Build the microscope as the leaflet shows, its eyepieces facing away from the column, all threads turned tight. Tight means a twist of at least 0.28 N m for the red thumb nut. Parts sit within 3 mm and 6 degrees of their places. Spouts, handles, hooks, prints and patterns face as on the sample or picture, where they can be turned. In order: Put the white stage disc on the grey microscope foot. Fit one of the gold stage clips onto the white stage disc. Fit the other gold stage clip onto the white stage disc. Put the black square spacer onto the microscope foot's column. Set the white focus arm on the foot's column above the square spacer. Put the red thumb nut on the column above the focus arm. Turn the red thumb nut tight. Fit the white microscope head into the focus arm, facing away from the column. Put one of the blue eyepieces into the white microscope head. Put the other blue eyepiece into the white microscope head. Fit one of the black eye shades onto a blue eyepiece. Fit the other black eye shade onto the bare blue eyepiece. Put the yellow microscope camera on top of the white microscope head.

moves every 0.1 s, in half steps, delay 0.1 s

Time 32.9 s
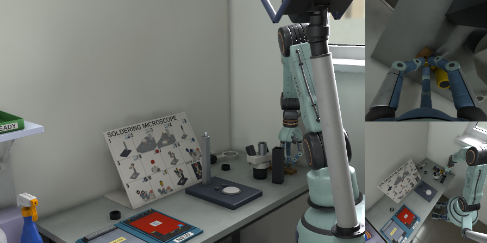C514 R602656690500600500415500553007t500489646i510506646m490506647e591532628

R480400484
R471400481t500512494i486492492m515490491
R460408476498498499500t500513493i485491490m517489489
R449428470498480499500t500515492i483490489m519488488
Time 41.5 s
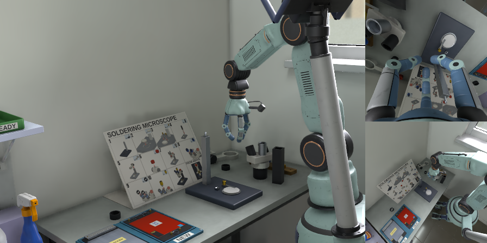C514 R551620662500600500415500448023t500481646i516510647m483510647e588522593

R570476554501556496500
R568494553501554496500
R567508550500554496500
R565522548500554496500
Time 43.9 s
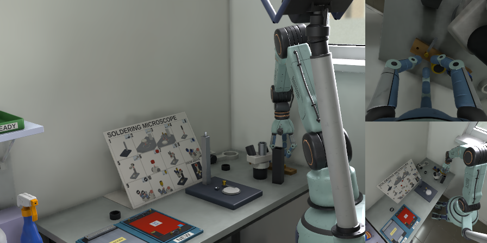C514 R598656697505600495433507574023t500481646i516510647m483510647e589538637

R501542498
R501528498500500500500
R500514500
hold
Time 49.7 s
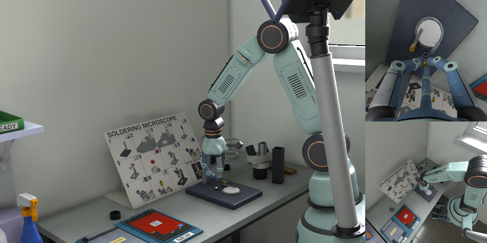C514 R525653641505600504429507430007t500488646i508505646m489506646e571529603

hold
R502514501497500501500
R501530503496500505500
R501530503
R502524501
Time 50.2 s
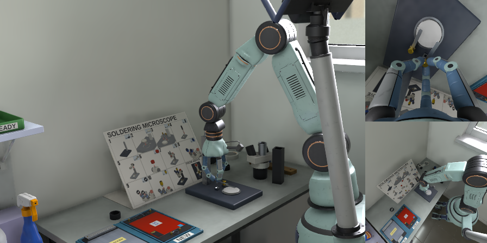C514 R525657641503600503429504430007t500488646i508505646m489506646e569530605

R503520499
R500518500
R500516500
R500514500
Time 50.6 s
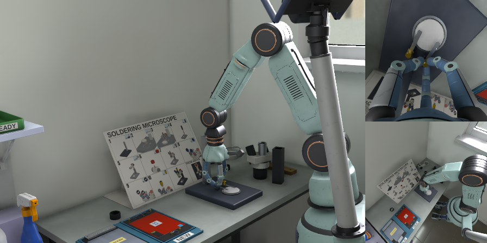C514 R525660641503600503429504430007t500488646i508505646m489506646e567531606

hold
R500506500
hold
Rt499514493i484490489
R500508500t499518490i480488485m522485483
R500512500t499526483i470482473m531480471
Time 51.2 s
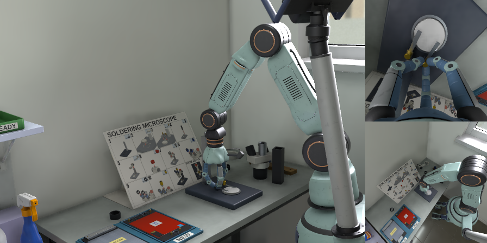C514 R525662641503600503429504430007t500488646i508505646m489505646e566532607

R500518500t499529481i468481470m534479468
R502522501t499529480m534479468
R502524501498500499500i467481469m534481469
hold
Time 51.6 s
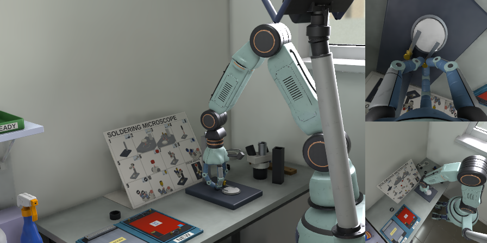C514 R525662641502600503429504430005t500488646i507504644m490505645e566532607

hold
R502516501
R500510500
R500504500
R499500502
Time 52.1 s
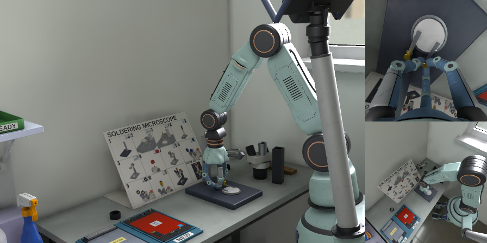C514 R525662641503600502429503430005t500488646i507504645m490505645e566532607

R500500500
R500500500
hold
hold
R500498500
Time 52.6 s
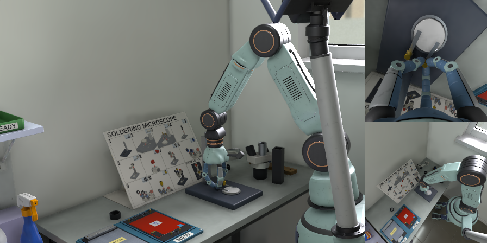C514 R525662641503600502429503430005t500488646i507504645m490506645e566532607

hold
R500498500
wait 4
Rt500516491i481489486m519489487
Rt500501500i499500500m501500500
Rt500498500i502501500m499501500
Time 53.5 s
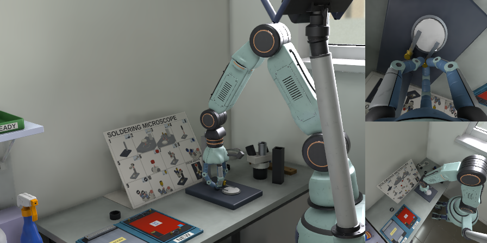C514 R525662641503600502429503430006t500488646i507505645m489506646e566532607

Rt500496500i503502500m497502500
Rt500496499i503502499m497502499
hold
Rt500499500i504502500
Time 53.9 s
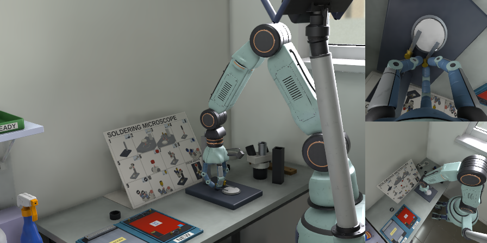C514 R525661641503600502429503430015t500483646i511507645m486508646e566532607

Rt500499501i504502501m499501501
Ri504502501m499501501
Ri503501501
R500492500m499500500
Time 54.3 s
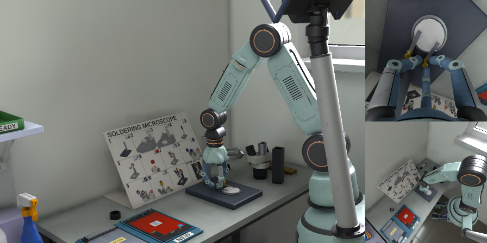C514 R525661641503600502429503430020t500482647i515509646m485509646e566532607

R500478500
R500470500
R500472500
R500480500
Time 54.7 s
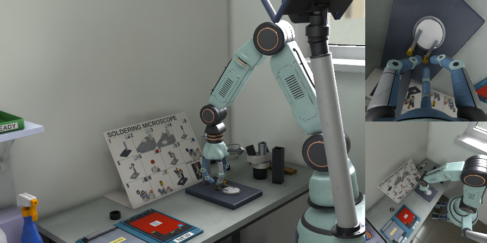C514 R525656641503600502429503430021t500482647i516509646m484509646e570529605

hold
R500498500
hold
hold
R516492508500498500500t500488500i511506501m490506501
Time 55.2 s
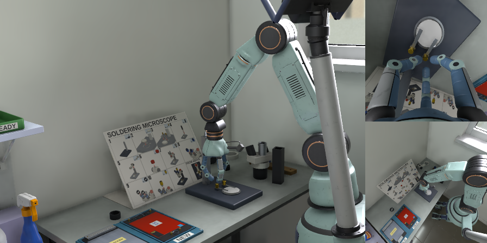C514 R525655641503600502429503430021t500482647i516509646m484509646e570529604

R532480516500496500500t500483500i515509501m486508501
R555468525499494502500
R572460531499492502500m493504500
R580454536500490500500
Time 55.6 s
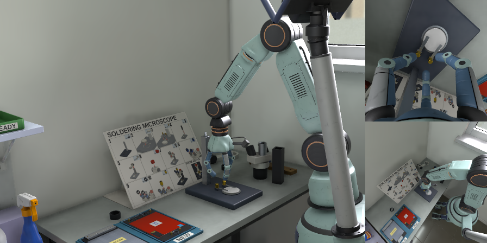C514 R534650645502600502432502427051t500466647i529517647m471516647e579525601

R582452537498490499500
R586452539498490499500
R588450539500490500500
R588450539500490500500
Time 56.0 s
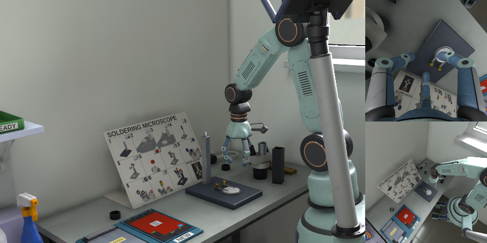C514 R552640653500600501437501422055t500465647i531518647m470517647e587522594

R586452539498490499500
R583452540499490497500
R585452542501490498500
R585452540500490500500
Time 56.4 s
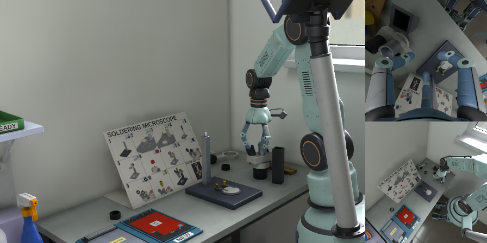C514 R570629661500600500443500418055t500465647i531518647m470517647e590521589

R577460535498490499500
R557486525
R536510518501496498500
R516520508501498498500
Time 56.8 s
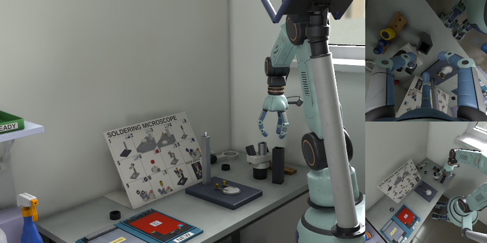C514 R584623667499600500448499415055t500465647i531518647m470517647e590522590

R506516502
R500510500
hold
hold
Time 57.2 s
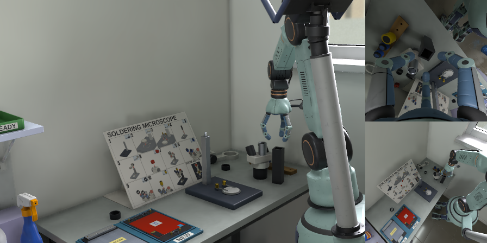C514 R586626668500600500449500414055t500465647i531518647m470517647e589522593

hold
R501520498
R501540496
R501552498
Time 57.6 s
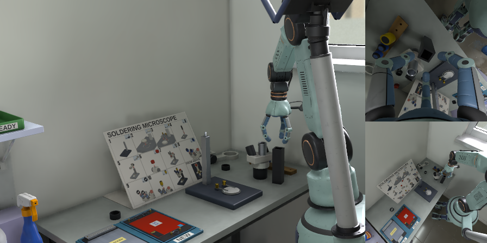C514 R586630667500600500449500414055t500465647i531518647m470517647e589522595

R501554498
R501546498
R500530500
R501514498
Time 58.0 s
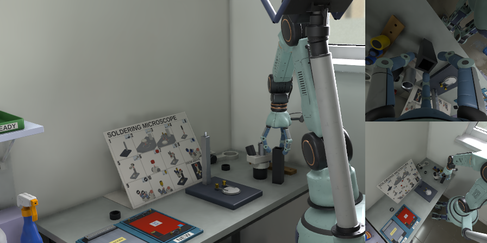C514 R586640667500600500449500414055t500465647i531518647m470517647e588523601

hold
hold
hold
Rt500506500i495497500m505497500
hold
